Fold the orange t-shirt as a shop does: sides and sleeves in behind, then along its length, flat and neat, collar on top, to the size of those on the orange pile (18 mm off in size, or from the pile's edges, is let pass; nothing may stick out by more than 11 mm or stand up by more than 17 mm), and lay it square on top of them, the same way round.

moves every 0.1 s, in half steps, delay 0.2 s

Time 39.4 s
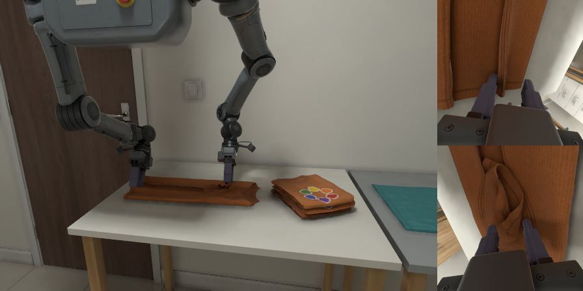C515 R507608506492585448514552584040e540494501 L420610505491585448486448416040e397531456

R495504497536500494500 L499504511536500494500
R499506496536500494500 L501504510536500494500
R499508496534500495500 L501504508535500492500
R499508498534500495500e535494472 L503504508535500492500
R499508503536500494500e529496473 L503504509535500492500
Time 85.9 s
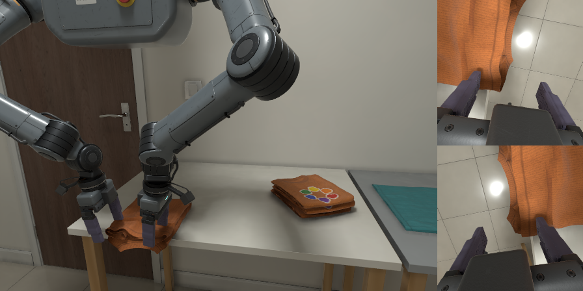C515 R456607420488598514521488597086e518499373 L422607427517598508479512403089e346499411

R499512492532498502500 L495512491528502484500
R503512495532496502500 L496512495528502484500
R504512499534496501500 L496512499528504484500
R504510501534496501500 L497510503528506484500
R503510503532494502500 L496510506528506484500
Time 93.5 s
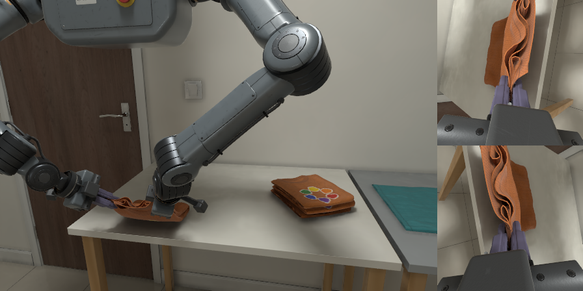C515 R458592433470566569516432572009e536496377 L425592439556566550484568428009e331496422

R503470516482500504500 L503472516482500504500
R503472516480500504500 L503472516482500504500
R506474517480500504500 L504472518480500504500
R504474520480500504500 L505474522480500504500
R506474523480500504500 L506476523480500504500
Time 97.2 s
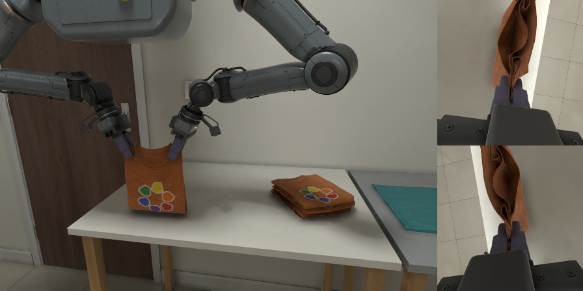C515 R464564459456590506521503598009e562499415 L431564466542590488479497402008e323498467

R500458500e501462502 L499458498e501460502
R499462498e500462500 L499462498e500460500
R500462500e500462500 L500462500e500460500
R500462500e500460500 L500462500e500460500
R500464500e499460498 L500466500e499460498
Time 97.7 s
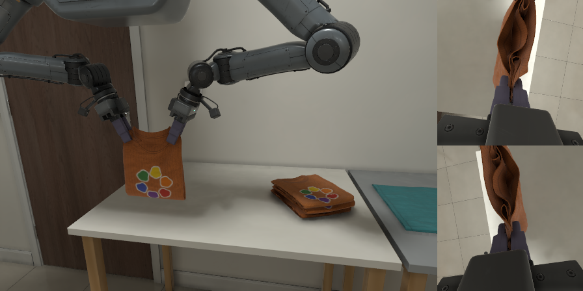C515 R464552459457590506521503598009e562488415 L431552466542590488479497402008e322487467

R499474498e498462494 L500476500e501462496
hold
L500498500
hold
hold
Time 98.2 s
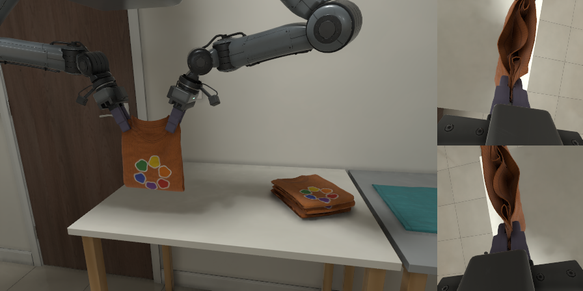C515 R464545459456590506521503598009e562480414 L431545466542590488479497402008e323479466

hold
hold
hold
hold
hold
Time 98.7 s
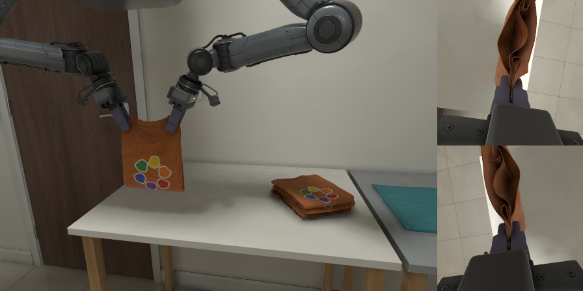C515 R464545459456590506521503598009e562480414 L431545466542590488479497402008e323480467

hold
hold
hold
Le499496522
Le496490546
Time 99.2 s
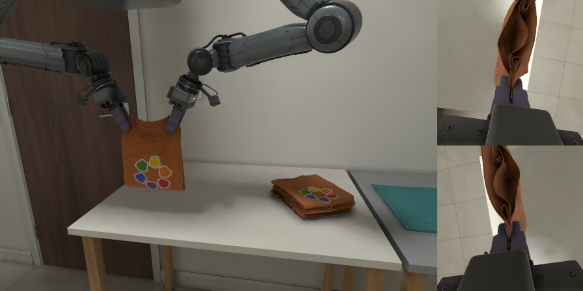C515 R464545459456590506521503598009e562480414 L431545466542590488479497402008e323480467

Le497488556
R500500500 Le500488557
Le501488554
Le503490554
Le506490551
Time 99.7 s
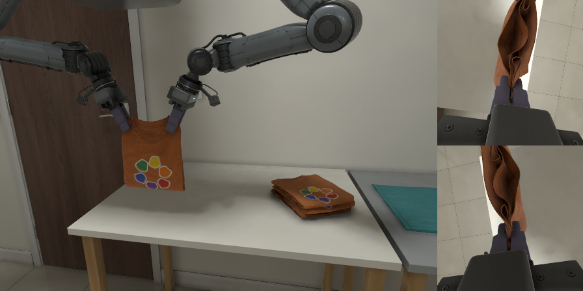C515 R464545459456590506521503598009e562480414 L431545466542590488479497402008e322477480

Le508488550
Le510488549
Le512488549
Le514488548
Le516486547
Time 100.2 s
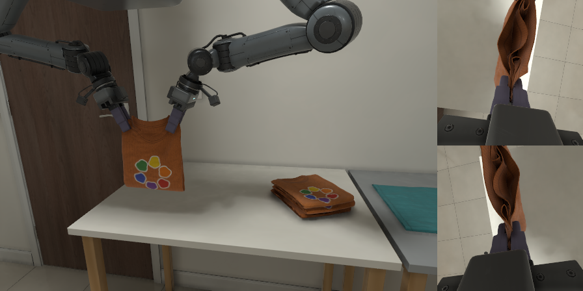C515 R464545459456590506521503598009e562480414 L431545466542590488479497402008e324474494

Le518486547
Le520486548
Le522486547
Le525484549
Le529484549
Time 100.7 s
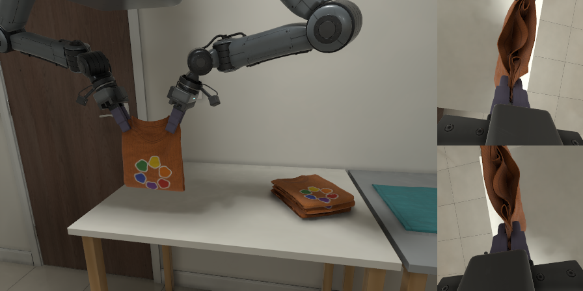C515 R464545459456590506521503598009e562480414 L431545466542590488479497402008e328471505

Le527486542
hold
hold
hold
hold
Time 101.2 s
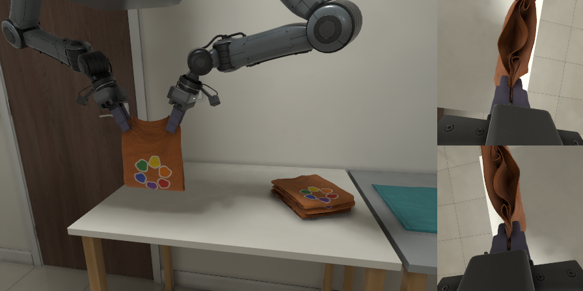C515 R464545459456590506521503598009e562480414 L431545466542590488479497402008e333467515

hold
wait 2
Re510498518
Re523492539
Re527490548
Re525488551
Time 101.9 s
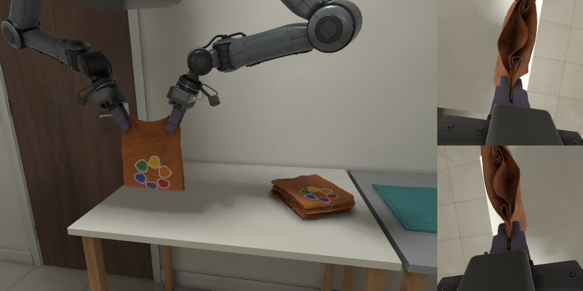C515 R464545459456590506521503598009e565480418 L431545466542590488479497402008e333467515

Re523488551
Re521488550
Re518488549
Re516488547
Re514488548
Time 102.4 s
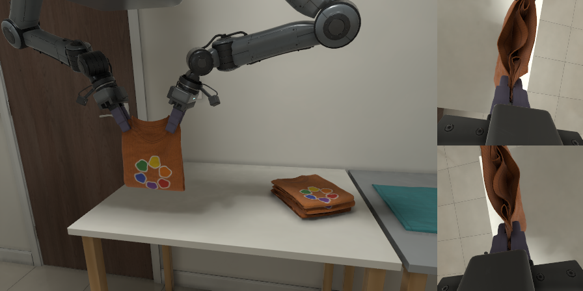C515 R464545459457590507521503598009e571476432 L431545466542590488479497402008e333467515

Re512488549
Re510486549
Re508486550
Re506486551
Re504486551
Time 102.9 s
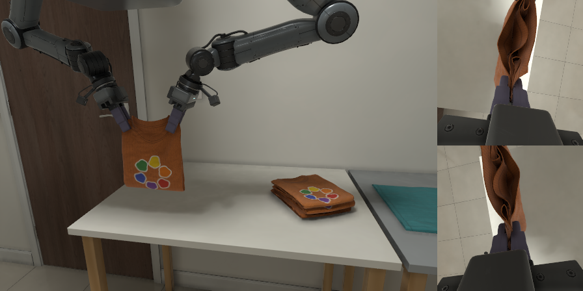C515 R464545459456590507521503598009e573473445 L431545466542590488479497402008e333467515

Re503486552
Re499484553
Re496484552
hold
hold
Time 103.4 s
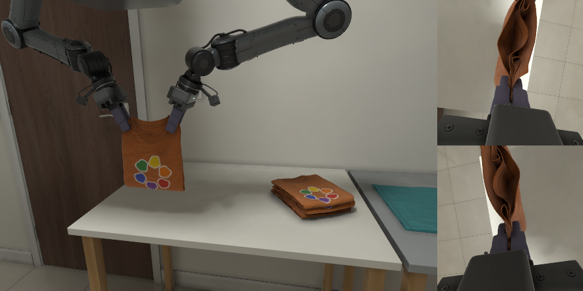C515 R464545459457590507521503598009e574469459 L431545466542590488479497402008e333467515

hold
hold
hold
hold
hold
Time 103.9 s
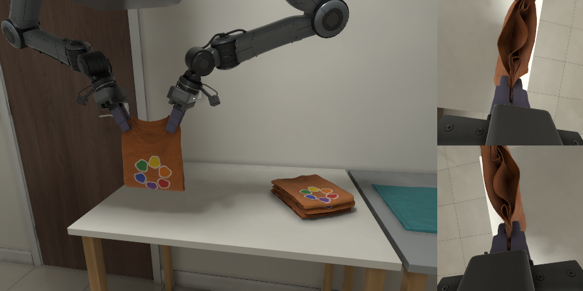C515 R464545459456590506521503598009e573468460 L431545466542590488479497402008e333467515

hold
B499496502
B499489505
B498481509
B498474513
B497468516
B497461519
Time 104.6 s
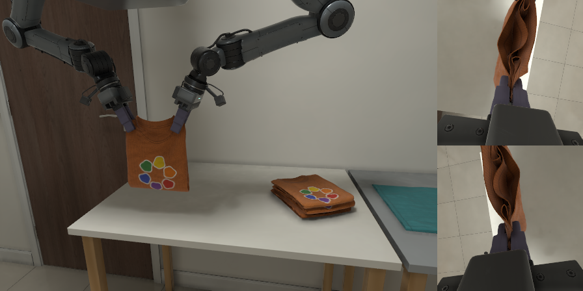C515 R470545458456590505518503598009e580468461 L437545464542590489482497402008e339467510

B497455522
B497450524
B496446527
B496441529
B496437531
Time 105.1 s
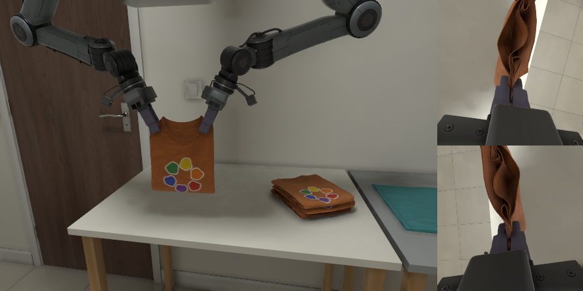C515 R494545453456590501510503599009e603468467 L460545456543590493490497401008e358467494

B496434532
B496433533
B496431534
B496430535
B496430535
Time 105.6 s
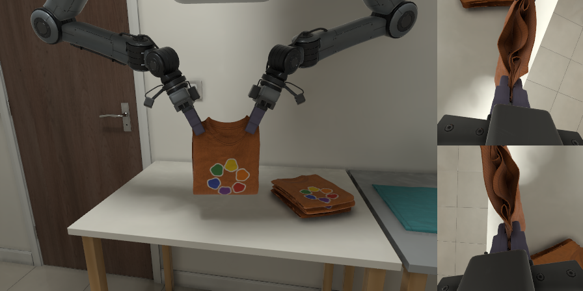C515 R528545451456590496497503600009e634468478 L494545450544590498503497400008e388467474

B496431534
B496433533
B496435532
B496438530
B496442528
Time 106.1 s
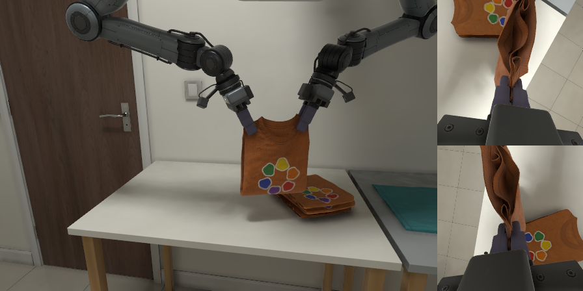C515 R563545453457590490484503599009e665468493 L530545447544590504516497401008e421467457

B496446527
B497451524
B497457521
B497463518
B497469516
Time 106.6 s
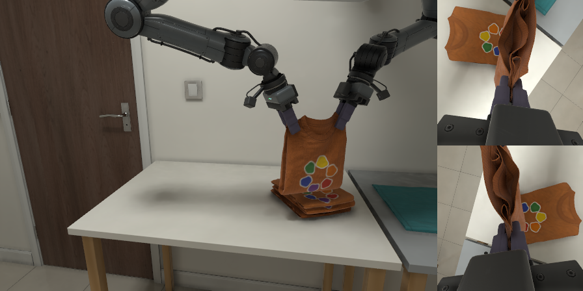C515 R590545457458590486474503597009e687468508 L558545448543590508526497403008e448467448

B498476512
B499483508
B499490505
hold
hold
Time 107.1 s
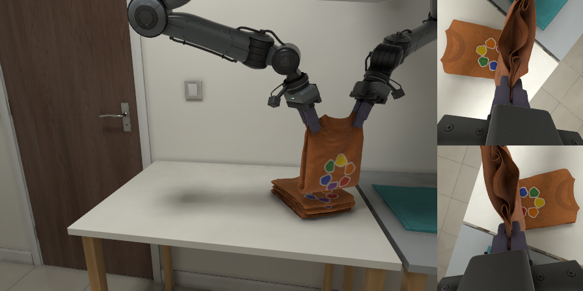C515 R601545460459590484471503596009e695468514 L568545450543590510529497404008e459467445

hold
hold
hold
hold
hold
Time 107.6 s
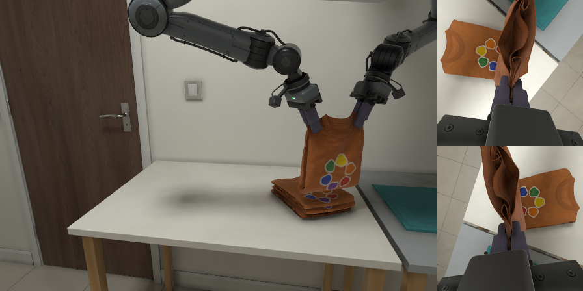C515 R601545460459590484470503595009e696468514 L569545450543590510530496405008e460467444

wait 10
R504510494 L503510495
R508520487 L505520490500502500500
R508524487 L507524489
R507526496 L505524496
R504526501497502499500 L504524501497498499500
R503522503496502499500 L503524503496498499500
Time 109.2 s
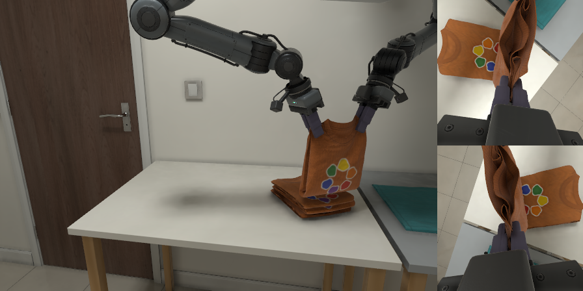C515 R602550458459590484470503595009e697470511 L570550448543590509528496404008e461470443

R498518513496500499500 L500518513496500499500
R497514522493498498500 L494514521493500498500
R494510525493498498500 L492510526493500498500
R492510526493500498500 L492510526493500498500
R493510523492500496500 L493510523491500499500
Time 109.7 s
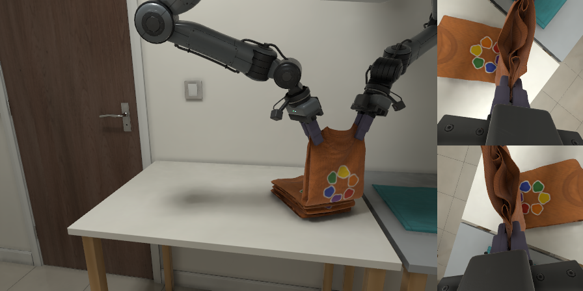C515 R602555461460589480471508595009e695470514 L569555451544590506529492405008e463470447

R493508523491500497500 L493510523491500497500
R494510525491500497500 L493510523491500497500e504490526
R495512523491500497500 L493510523491500499500
R493512523491500497500 L493512523491500499500
R494512521491500497500 L494514521491500497500
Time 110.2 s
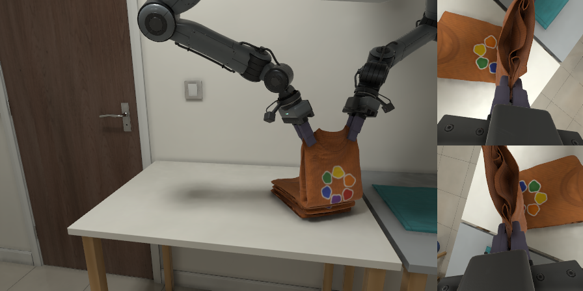C515 R600558468462589473472516594009e691468518 L568558458546589499528484406008e463468454

R492512522493500498500e482496516 L492514522491500497500
R492514522493500498500 L493514523491500497500
R494516521491498497500 L494514521491500497500
R494516521491498497500 L496514520491500499500
R494516521491500499500 L494516521491500499500
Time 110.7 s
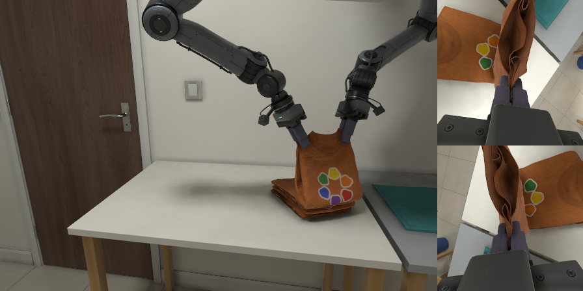C515 R598561473464587467472524593009e687468522 L566561463548587492528476407008e465467457

R496514518491500499500 L494516519491500499500
R497508511495500497500 L497508511
hold
L499500498
hold
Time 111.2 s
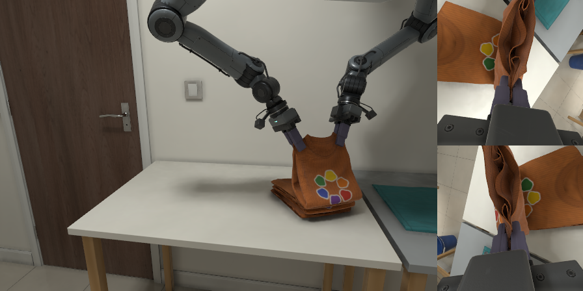C515 R597565478466585460472531591009e683468524 L564565468550586485527469409008e467468461

hold
hold
L498500501499500498500
hold
hold
hold
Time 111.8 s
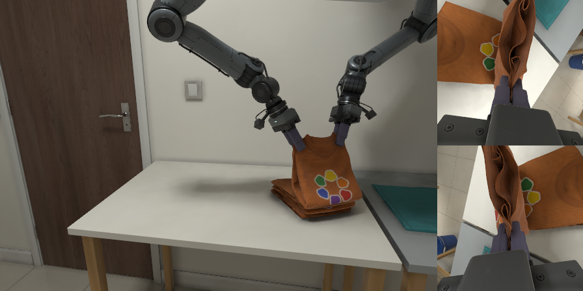C515 R597565478466585460472531591009e683468524 L564565468550585485527469409008e467468461

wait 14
R497508509496500499500 L497508509496500499500
R496514518491500499500 L494514519493500498500
R494516525491500499500 L493516523491500497500
R495518523491500497500 L494518521491500497500
R494518521491500497500 L494518521491500499500
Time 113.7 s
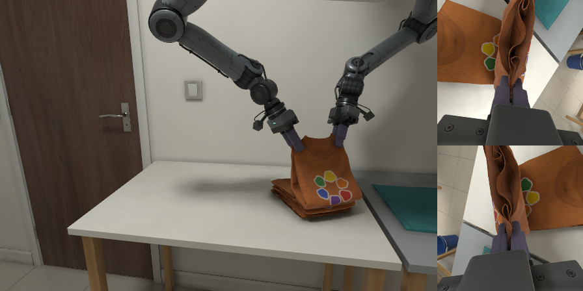C515 R596566480467584458473534590009e682469524 L563566470551585483527466410008e468468462

R492516522492500496500 L492516522491500499500
R494518521492500496500 L495518523491500499500
R494518519491500499500 L494520521491500499500
R496520518491500499500 L494518521492500496500
R494520521493500498500 L494520519492500496500
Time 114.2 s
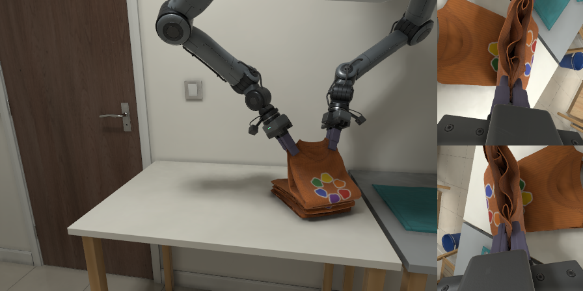C515 R594572487469581450474543586009e675471526 L561572477553581475526457414008e473470467

R494520519493500498500 L494520519491498499500e520504521
R496520518492500496500 L496520518491498499500
R496522518491500497500 L496520518493500498500
R494522519491500499500 L495522516493500498500
R497522516492500496500 L496522518491500497500
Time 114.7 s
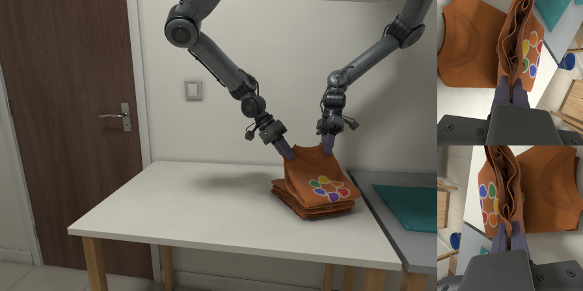C515 R593578492471578444475550583009e667473527 L560578482555578470525450417008e478472472

R497522516492500496500 L496522518491500497500
R496522518491500497500 L495524516491500499500
R495524516491500497500 L494524515491500499500
R494524515491500499500 L494524515491500499500
R496524514493500498500 L496524514491500499500
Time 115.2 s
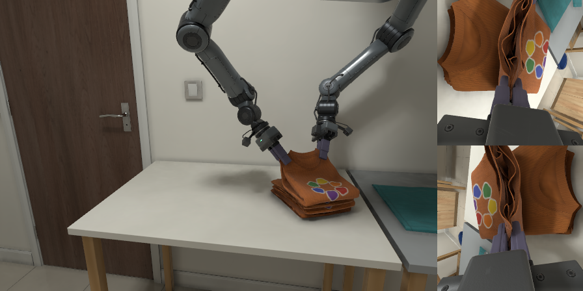C515 R591584497473574438477558578009e657477527 L559584487557574464524443422008e487475477

R498524513492500496500 L498524513492500496500
R496526514492500496500 L496526514493500498500
R494526513493500498500 L494526513491500499500
R497524511493500498500 L497524511493500498500
R500514506 L500514506
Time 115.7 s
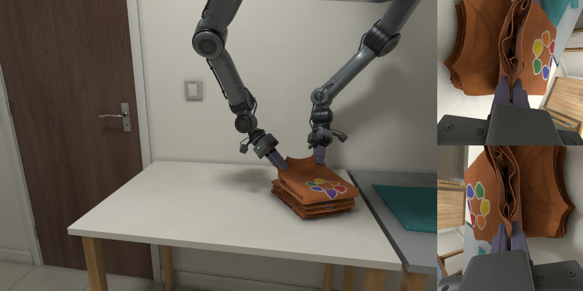C515 R590590500474570433478563574009e647480525 L557590491558570459523437426008e496479480

hold
hold
hold
hold
hold
hold
